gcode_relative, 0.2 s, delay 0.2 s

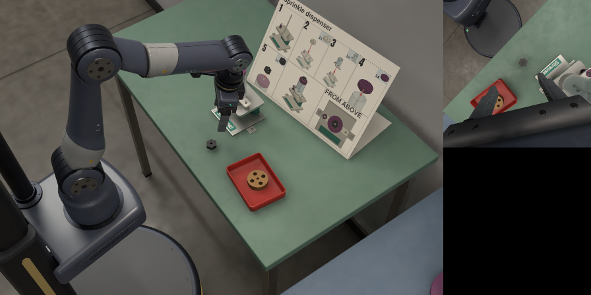R 434 -117 171, -15 13 -98, 60 80 1, 78. Camera -181 -878 1361, 37 46 -81, 73 -68 -5

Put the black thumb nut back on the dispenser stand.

G91 G1 X-1.7 Y14.9 Z-35.4 A-1.4 B-3.4 C8.4 S78.0
